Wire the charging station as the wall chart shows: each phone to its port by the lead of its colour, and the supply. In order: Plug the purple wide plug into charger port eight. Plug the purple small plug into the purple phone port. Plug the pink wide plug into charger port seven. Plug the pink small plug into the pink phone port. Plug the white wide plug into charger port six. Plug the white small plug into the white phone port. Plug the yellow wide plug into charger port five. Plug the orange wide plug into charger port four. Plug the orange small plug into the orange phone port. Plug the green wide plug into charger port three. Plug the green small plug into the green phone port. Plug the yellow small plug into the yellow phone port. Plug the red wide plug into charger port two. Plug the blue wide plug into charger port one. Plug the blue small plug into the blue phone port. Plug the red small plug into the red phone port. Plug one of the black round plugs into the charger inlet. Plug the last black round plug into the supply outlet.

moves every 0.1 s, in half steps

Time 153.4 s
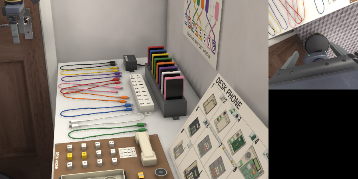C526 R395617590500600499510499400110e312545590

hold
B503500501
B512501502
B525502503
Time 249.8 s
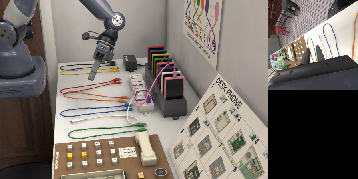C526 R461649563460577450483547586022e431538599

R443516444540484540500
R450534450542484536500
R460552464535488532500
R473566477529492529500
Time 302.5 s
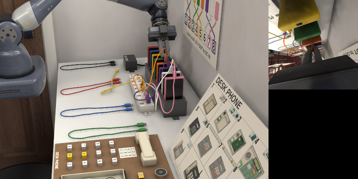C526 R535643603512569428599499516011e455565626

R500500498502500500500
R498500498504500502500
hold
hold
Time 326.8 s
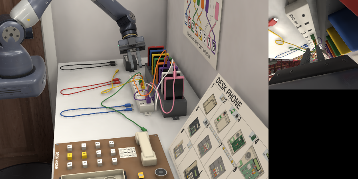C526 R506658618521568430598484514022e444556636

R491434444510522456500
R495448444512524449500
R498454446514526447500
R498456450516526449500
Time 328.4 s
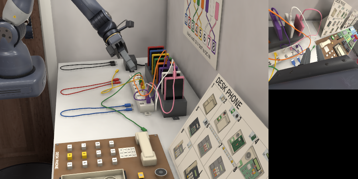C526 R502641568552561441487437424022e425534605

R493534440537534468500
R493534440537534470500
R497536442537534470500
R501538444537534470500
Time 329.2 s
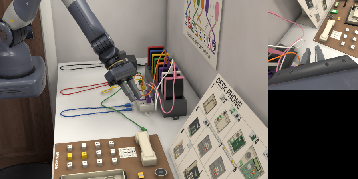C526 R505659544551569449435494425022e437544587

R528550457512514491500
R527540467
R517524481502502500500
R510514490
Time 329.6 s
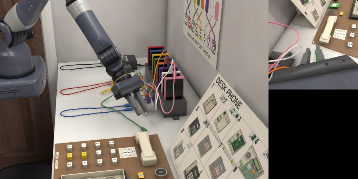C526 R511669536550571450429500429022e444553581

R504506496
hold
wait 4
R500498502
hold
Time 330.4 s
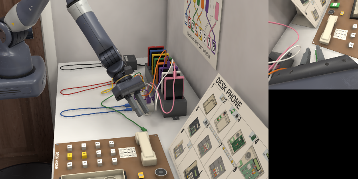C526 R512669536550571450429500429022e445554581

hold
hold
R498508500500502500500
R498520500500506500500
R498532502500514500500
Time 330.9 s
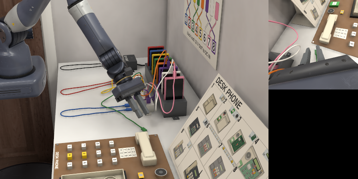C526 R512672536549571449428500431022e446555581

R496538502500520498500
R496542500500520500500
R496540498500518500500
R496534500
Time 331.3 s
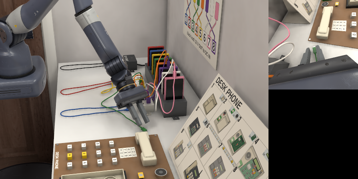C526 R511680536541571443419500442022e452563582

R498524500500504500500
R498514500
R498508500
R498504500
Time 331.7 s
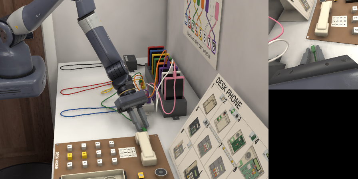C526 R511684536540571442418500443022e454566582

hold
R498502500500500500500
R498502500500500500478
hold
hold
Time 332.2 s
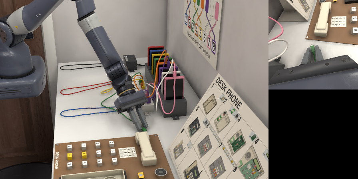C526 R510684536540570441418500443013e455566582

hold
hold
hold
R502488502
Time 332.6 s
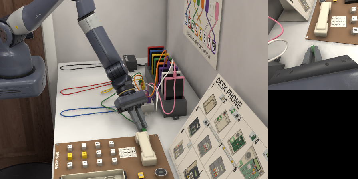C526 R511684536540570441418500443011e455566582

R500468502
R488436507500496502500
R475412517496492506500
R453410532493482518500
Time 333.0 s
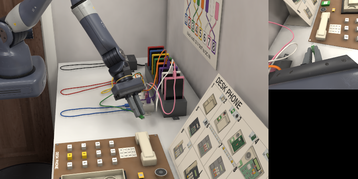C526 R507670539541571442421496439011e448555585

R434422547489472529500
R424440551486464535500
R424456551484458541500
R426464549484456543500
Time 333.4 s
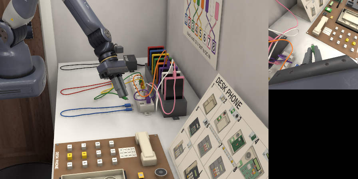C526 R492657550537575445446470422011e433540592

R428464549484456543500
R430466549484458543500
R428466551482458543500
R430466553482456543500
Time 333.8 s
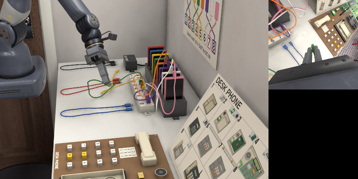C526 R477649561530578446485448416011e419531599

R440466557484458543500
R459466568484456543500
R483468575484456543500
R515476575484456543500
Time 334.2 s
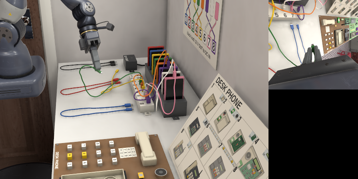C526 R470642576523580445529440426011e407527606

R541484572484458543500
R555490568484458543500
R561492563484456541500
R563490563484456541500
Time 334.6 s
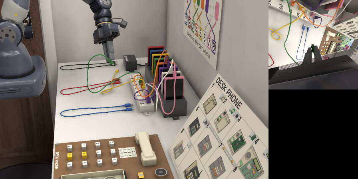C526 R482640590517579441568448449011e416530613

R561490561484456541500
R563492561484456541500
R563492561484456541500
R565490561484456541500
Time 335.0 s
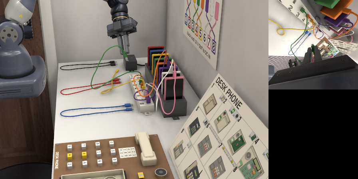C526 R496638604512576436593469481011e427537621

R567490561484456541500
R575494559484458537500
R589498558485462533500
R592502548491474524500
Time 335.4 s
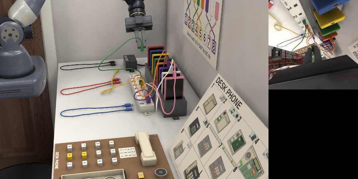C526 R514637617511571431599495511011e439548630

R586506534495484514500
R573508521
R559508511
R540506504500498498500
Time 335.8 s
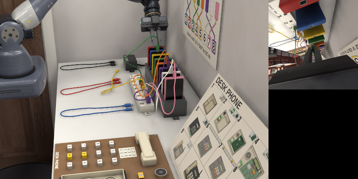C526 R529639622511571430599500516011e450561634

R524504501
R510500500
hold
hold
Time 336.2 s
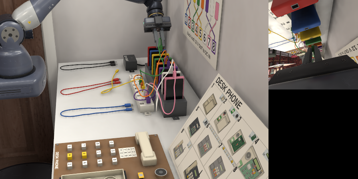C526 R531639622512570430599500517011e452564635

hold
hold
hold
hold
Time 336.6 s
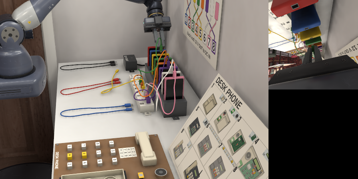C526 R531639622512570430599500517011e452564635

R498498496
hold
hold
hold
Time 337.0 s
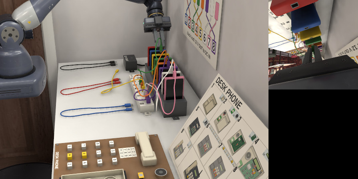C526 R531639622512570430599499517011e452564634

hold
hold
hold
hold
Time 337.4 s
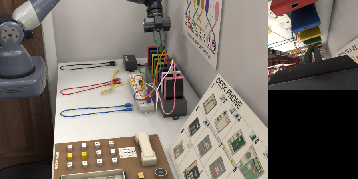C526 R531639622512570430599500517011e452564634

hold
hold
R500500494
R502500490
R501500486
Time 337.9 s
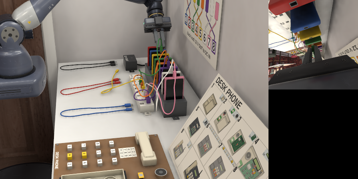C526 R531639621512570430599500517011e452564634

R501498486
R501498488
R501500488
R499500488
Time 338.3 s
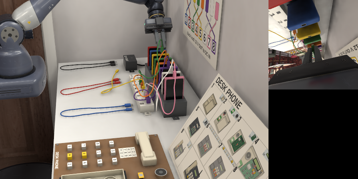C526 R532639619512570430599500517011e452564633

R499500488
R501500488
R501500488
R501502488
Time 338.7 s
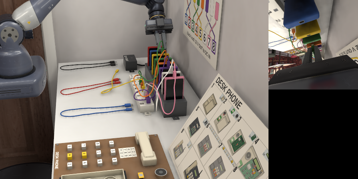C526 R533640616512570430599500517011e453564632

R500504490
R500508494
R500508496
R500510496
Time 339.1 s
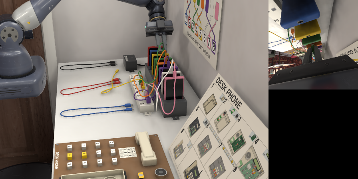C526 R533642615512570430599500517011e453564631

R498510498
R498510498
R498512498
R498514498
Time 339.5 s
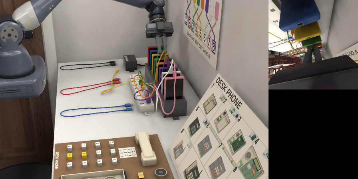C526 R533643615512570430599499517011e454565632

R498518498502500502500
R498520498
R498522498
R498516498
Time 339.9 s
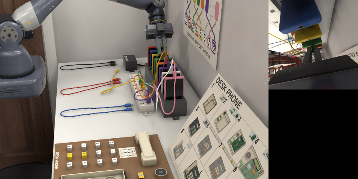C526 R533644615512570429599499516011e454566632

hold
hold
R498508498502500500500
R500500498502500500510
R500498498
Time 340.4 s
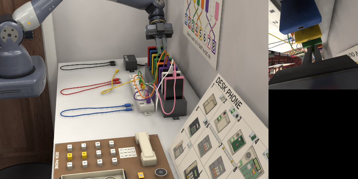C526 R533644615512569429599499516011e454566632

hold
R498496498500500500500
hold
hold
R494488508
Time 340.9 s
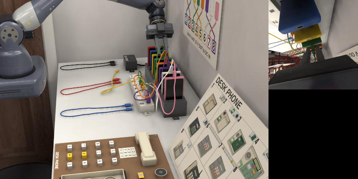C526 R533644615512569429599500516021e454566632

R491476522
R480458547504500500500
R465450566510502500500
R443458571526506499500
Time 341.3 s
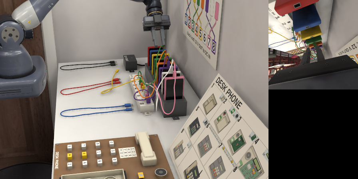C526 R530638623512571431599499516021e450561635

R429476565544508498500
R424490557556510497500
R426502553562512499500
R430514549562512499500
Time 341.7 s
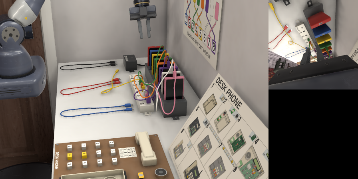C526 R515634637510590457599493509021e437546630

R430522549562512499500
R432530549562512499500
R436538547562512499500
R440542545562512499500
